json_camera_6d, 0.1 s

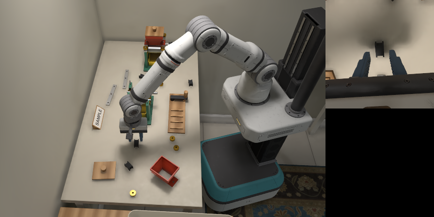R -118 130 1305, 2 63 78, -100 2 0, 38. Base. Camera 1142, -1 -63 -77
{"arm": {"position": [-0.118, 0.130, 1.305], "rotation": [0.018, 0.777, -0.630, -1.000, 0.025, 0.001], "gripper": 0.038}, "base": [0.000, 0.000, 0.000]}

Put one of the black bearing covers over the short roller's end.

{"arm": {"position": [-0.118, 0.132, 1.307], "rotation": [0.018, 0.777, -0.629, -1.000, 0.025, 0.001], "gripper": 0.038}, "base": [0.000, 0.000, 0.000]}
